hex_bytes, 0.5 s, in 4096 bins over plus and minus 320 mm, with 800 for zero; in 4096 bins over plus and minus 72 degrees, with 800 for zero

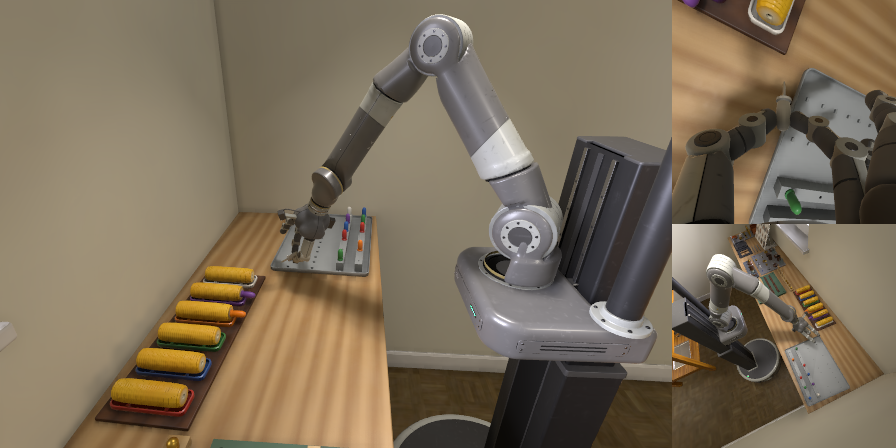R -116 561 973, -38 90 21, -19 -30 93, 11, tips 0 -19 175, 30 96 176, 0 15 178, -30 106 171. Base. Camera 660, 0 43 90, 100 -1 0

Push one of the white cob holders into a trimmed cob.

8FC70790A782A4599EFFF800800800800800800800800800800800800800800800
